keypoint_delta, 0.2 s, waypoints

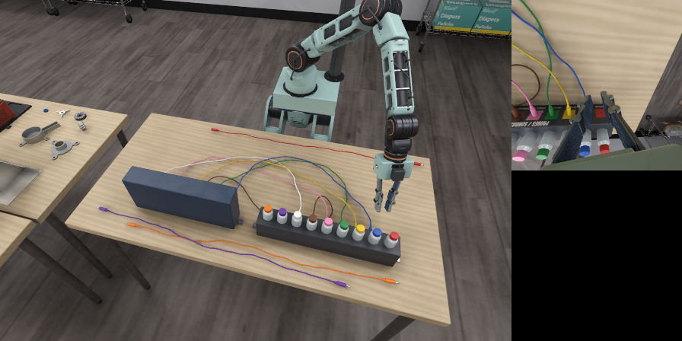R 398 839 567, 1 96 -30, 100 0 3, 22. Base. Camera 936, -2 75 66, 100 3 0

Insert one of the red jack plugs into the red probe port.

R523501532512500494510500507 B500500500
